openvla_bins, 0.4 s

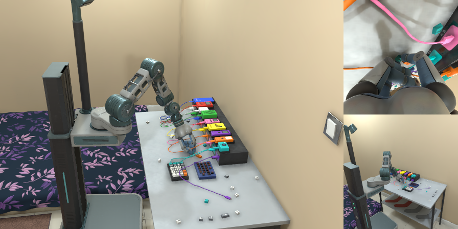R 114 204 1986, 43 90 7, 66 -26 -71, 0, tips 0 21 128, 14 0 158, 0 -19 95, -14 0 158. Base. Camera 1115, 2 -89 -46

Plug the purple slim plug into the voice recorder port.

107 119 139 128 126 127 0 128 128 128 128 128 128 128 128 128 128 128 128 128 128 128
